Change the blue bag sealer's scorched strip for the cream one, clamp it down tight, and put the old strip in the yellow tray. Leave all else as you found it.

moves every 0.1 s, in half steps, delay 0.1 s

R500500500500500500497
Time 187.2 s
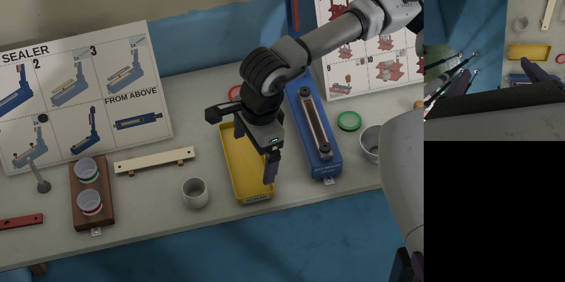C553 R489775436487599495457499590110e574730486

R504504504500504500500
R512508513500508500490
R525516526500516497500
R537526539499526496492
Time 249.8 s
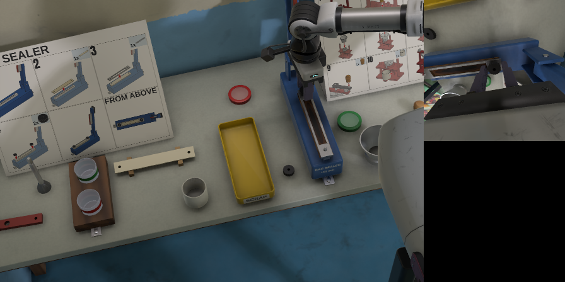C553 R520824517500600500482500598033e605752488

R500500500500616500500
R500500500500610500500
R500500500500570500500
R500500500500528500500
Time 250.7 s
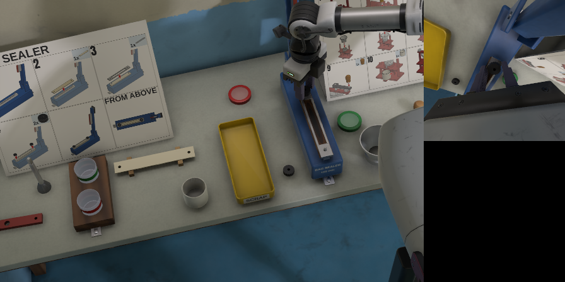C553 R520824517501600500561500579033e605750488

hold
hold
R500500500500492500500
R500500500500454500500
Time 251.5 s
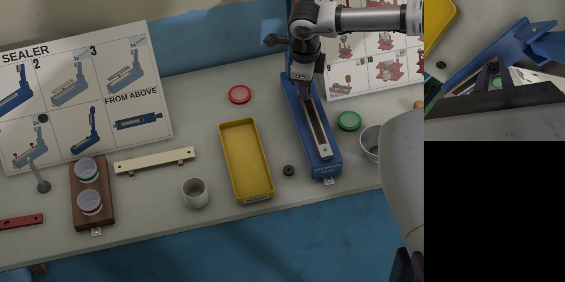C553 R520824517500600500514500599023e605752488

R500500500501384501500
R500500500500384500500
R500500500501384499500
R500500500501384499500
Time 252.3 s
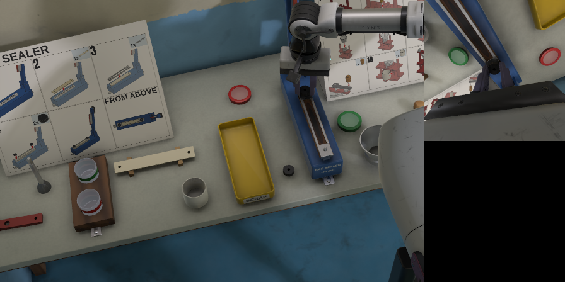C553 R520824517500600500400500494023e606754488

R500500500500382500500
R500500500500384500500
R500500500501392499510
R500500500500430500509
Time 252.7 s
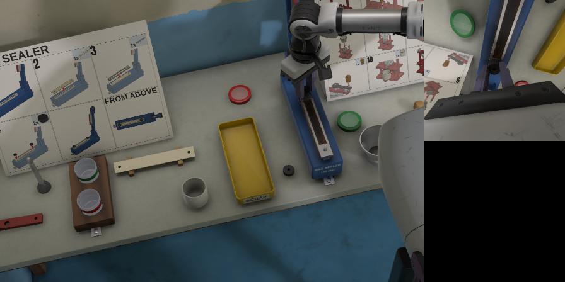C553 R520824517500600500430500429023e606755489

R500500500500472500500
hold
hold
hold
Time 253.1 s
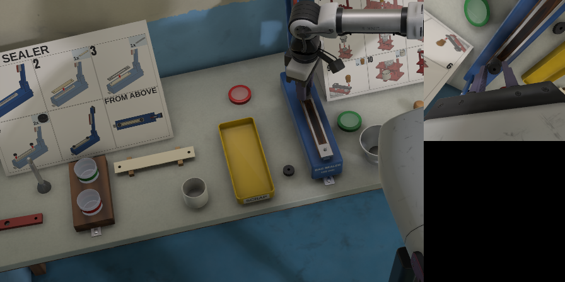C553 R520824517500600500456500410033e606755489

hold
hold
R500500500500546500500
R500500500500592500500e504504499
R500500500500614500500
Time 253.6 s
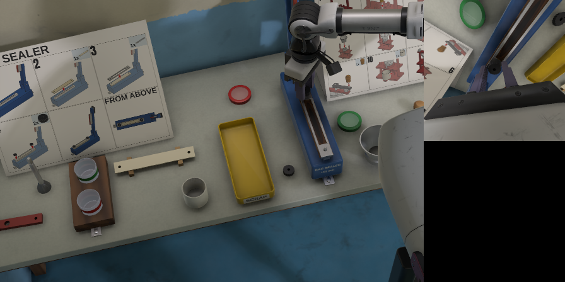C553 R520824517500600500430500429032e606755489

R500500500500616500500
R500500500500616500500
R500500500499616501500
R500500500499616501500
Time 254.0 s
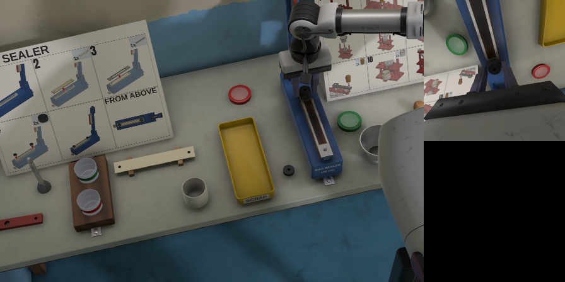C553 R520824516501600500400501493032e605755489

R500500500500618500500
R500500500500616500500
R500498500500616500500
R500500500500616500500
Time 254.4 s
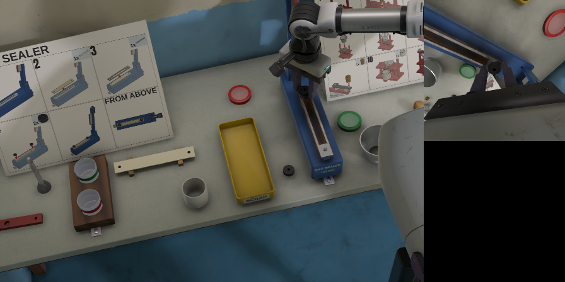C553 R520824517500600500428500569032e605753488

R500500500500616500500
R500500500500616500500
R500500500500616500500
R500500500500616500500e504500499
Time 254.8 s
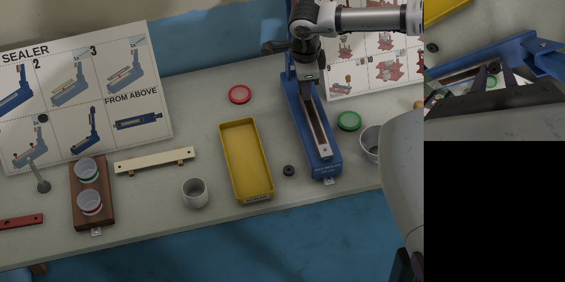C553 R520824517501600500503500600032e605751488

R500500500500608500500
R500500500500570500500
R500500500501528501500
hold
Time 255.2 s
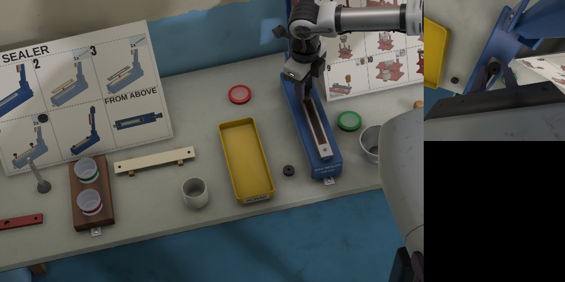C553 R520824517501600500561500579032e605751488

R500500500500500500468
hold
hold
hold
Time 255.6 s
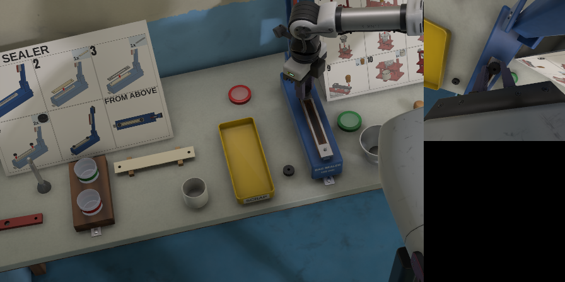C553 R520824517500600500561500579025e605751488

R500500500500492500500
R500500500500454500500
R500500500500412500500
R500500500500388500500
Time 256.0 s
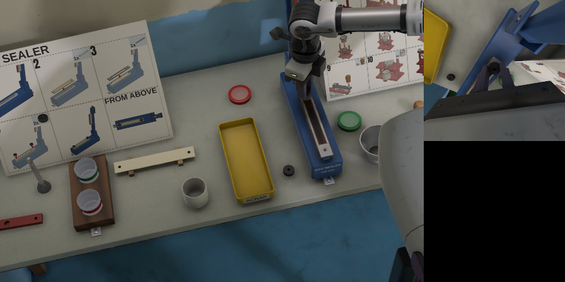C553 R520824517500600500543500590024e605751488

R500500500500384500500
R500500500500384500500
R500500500500384500500
R500500500501384499500
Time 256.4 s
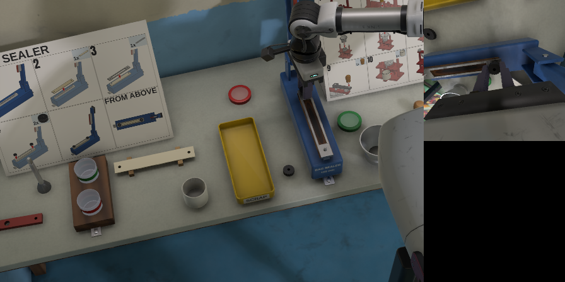C553 R520824517500600500453500588024e605753488

R500500500501384499500
R500500500500384500500
R500500500500384500500
R500500500500384500500
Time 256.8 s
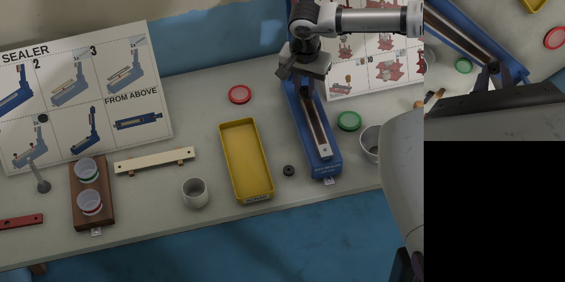C553 R520824516500600500406500535024e605754489

R500500500500384500500
R500500500501384501500
R500500500501382501500
R500500500500382500500
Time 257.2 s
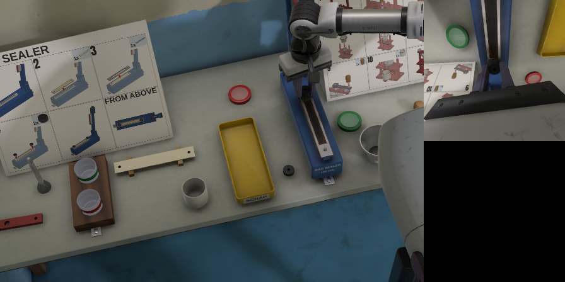C553 R520824516500600500411500454024e606755488

R500500500500392500510
R500500500500430500508
hold
hold
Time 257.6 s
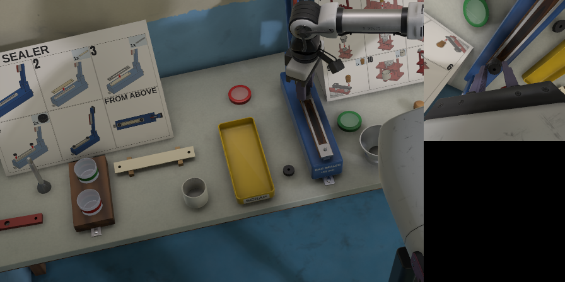C553 R520824517500600500455500411034e606755488

R500500500500508500500
R500500500500544500500
R500500500500586500500
R500500500500608500500e500502500
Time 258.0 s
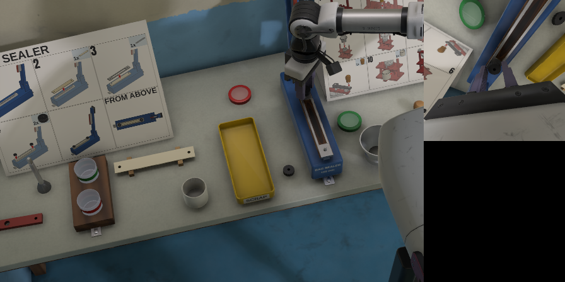C553 R520824517500600500438500422032e606755488

R500500500500612500500
R500500500500612500500
R500500500500612500500
R500500500500612500500
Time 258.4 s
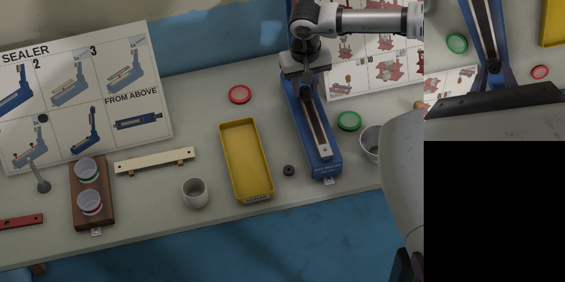C553 R520824517500600500400500490032e606755489

R500500500499612501500
R500498500499612501500
R500500500500612500500
R500500500500612500500
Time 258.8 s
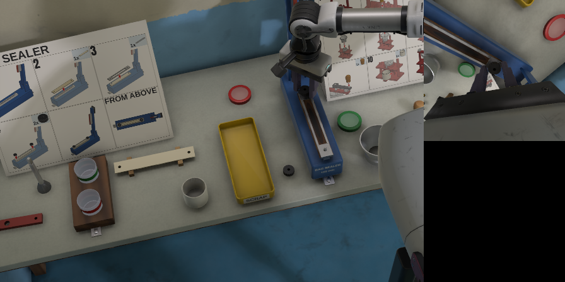C553 R520824517500600500424500565032e605753488

R500500500500604500500
R500500500500568500500
hold
hold
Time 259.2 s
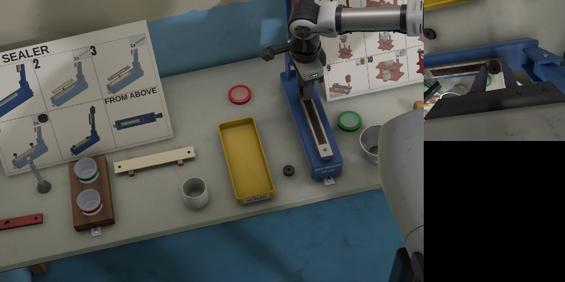C553 R520824516500600500474500597032e605752488

R500500500500500500468
hold
hold
hold
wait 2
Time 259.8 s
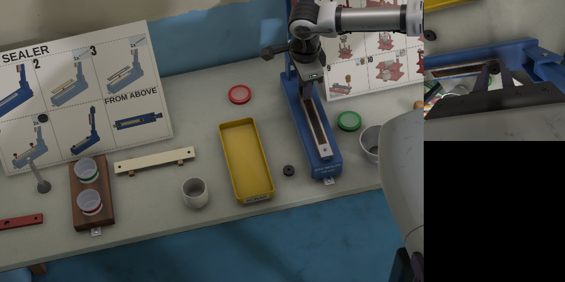C553 R520824517500600500474500597024e605752488

R500500500500492500500
R500500500500456500500
R500500500500414500500
R500500500500392500500
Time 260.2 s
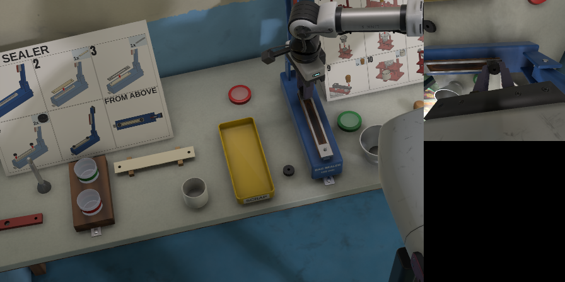C553 R520824517500600500455500589024e605752488

R500500500500388500500
R500500500500388500500
R500500500500388500500
R500500500500388500500
